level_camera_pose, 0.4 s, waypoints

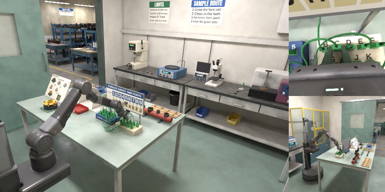R -140 850 1580, 35 82 45, 79 0 -61, 24. Base. Camera 948, 1 36 93, 100 -4 0
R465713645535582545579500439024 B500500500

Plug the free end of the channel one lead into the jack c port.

R465712645535582545579500439000
